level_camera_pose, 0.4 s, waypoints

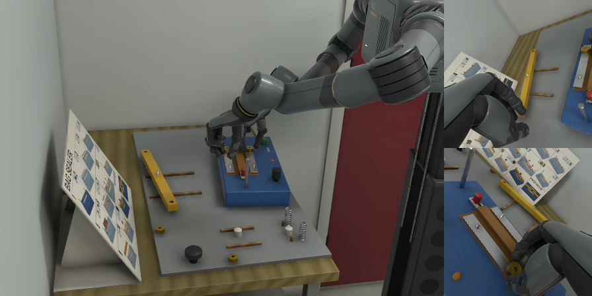R 111 746 1561, 1 100 1, -92 1 -39, 26, tips 17 25 124, 25 68 125, 6 68 124, -13 41 62. L 30 632 1282, 1 100 0, 84 -1 -55, 12, tips 16 -33 124, 25 -61 125, 6 -61 124, -13 -40 67. Base. Camera 840, 1 44 90, 100 -3 0
R528686640501600501408501461026t500500500i500500500m500500500r500500500 L507658570501600500584499445012t500500500i500500500m500500500r500500500 B500500500

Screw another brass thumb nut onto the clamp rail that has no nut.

R527686641501600500462501408026m500501500r500499504 Lr500500499
